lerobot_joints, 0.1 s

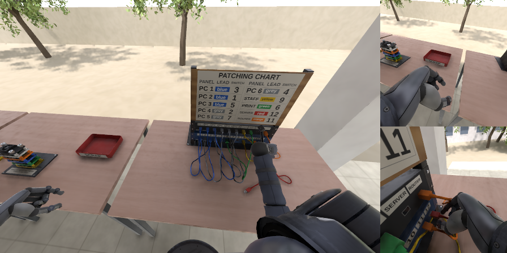R joints -5 17 28 105 -24 -75 108, 413 -608 879, 58 -30 -75, -46 -89 0, 8, tips 15 30 125, 16 63 126, 6 44 73, -10 41 66, -22 39 59. L joints -16 47 24 119 76 -63 27, 444 333 993, 9 -63 -77, -99 -14 0, 18, tips 15 -24 124, 15 -70 125, 6 -43 74, -10 -40 66, -22 -39 60. Torso joints 753. Base. Head -22 42. Camera 128 -32 1471, 69 -28 -67, -37 -93 0
{"right_j1.pos": -4.8, "right_j2.pos": 16.9, "right_j3.pos": 28.3, "right_j4.pos": 104.8, "right_j5.pos": -23.9, "right_j6.pos": -74.6, "right_j7.pos": 108.4, "right_grip.pos": 8, "right_thumb_x.pos": 15.3, "right_thumb_y.pos": 30.5, "right_thumb_z.pos": 124.6, "right_index_x.pos": 15.6, "right_index_y.pos": 63.1, "right_index_z.pos": 125.6, "right_middle_x.pos": 6.2, "right_middle_y.pos": 43.8, "right_middle_z.pos": 73.2, "right_ring_x.pos": -9.8, "right_ring_y.pos": 40.6, "right_ring_z.pos": 65.8, "right_little_x.pos": -21.7, "right_little_y.pos": 39.5, "right_little_z.pos": 59.3, "left_j1.pos": -16.4, "left_j2.pos": 46.9, "left_j3.pos": 24.2, "left_j4.pos": 119.1, "left_j5.pos": 75.9, "left_j6.pos": -62.6, "left_j7.pos": 27.3, "left_grip.pos": 18, "left_thumb_x.pos": 15.1, "left_thumb_y.pos": -23.8, "left_thumb_z.pos": 124.4, "left_index_x.pos": 15.4, "left_index_y.pos": -69.8, "left_index_z.pos": 125.5, "left_middle_x.pos": 6.3, "left_middle_y.pos": -43.2, "left_middle_z.pos": 74.4, "left_ring_x.pos": -9.9, "left_ring_y.pos": -40.2, "left_ring_z.pos": 66.2, "left_little_x.pos": -21.5, "left_little_y.pos": -39.3, "left_little_z.pos": 59.6, "t1.pos": 753.1, "forward.pos": 0.0, "left.pos": 0.0, "turn_left.pos": 0.0, "pan.pos": -22.0, "tilt.pos": 41.9}

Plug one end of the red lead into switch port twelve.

{"right_j1.pos": -5.1, "right_j2.pos": 16.8, "right_j3.pos": 28.5, "right_j4.pos": 105.1, "right_j5.pos": -23.8, "right_j6.pos": -74.6, "right_j7.pos": 108.3, "right_grip.pos": 0, "right_thumb_x.pos": 15.3, "right_thumb_y.pos": 35.5, "right_thumb_z.pos": 124.5, "right_index_x.pos": 15.6, "right_index_y.pos": 57.1, "right_index_z.pos": 125.6, "right_middle_x.pos": 6.3, "right_middle_y.pos": 43.9, "right_middle_z.pos": 74.7, "right_ring_x.pos": -9.9, "right_ring_y.pos": 39.9, "right_ring_z.pos": 66.5, "right_little_x.pos": -21.5, "right_little_y.pos": 39.5, "right_little_z.pos": 59.5, "left_j1.pos": -16.3, "left_j2.pos": 46.9, "left_j3.pos": 24.1, "left_j4.pos": 119.1, "left_j5.pos": 75.9, "left_j6.pos": -62.6, "left_j7.pos": 27.3, "left_grip.pos": 19, "left_thumb_x.pos": 15.1, "left_thumb_y.pos": -23.7, "left_thumb_z.pos": 124.7, "left_index_x.pos": 15.4, "left_index_y.pos": -69.3, "left_index_z.pos": 125.1, "left_middle_x.pos": 6.2, "left_middle_y.pos": -43.3, "left_middle_z.pos": 74.0, "left_ring_x.pos": -10.0, "left_ring_y.pos": -40.1, "left_ring_z.pos": 65.8, "left_little_x.pos": -21.8, "left_little_y.pos": -39.6, "left_little_z.pos": 58.9, "t1.pos": 753.1, "forward.pos": 0.0, "left.pos": 0.0, "turn_left.pos": 0.0, "pan.pos": -21.8, "tilt.pos": 41.9}
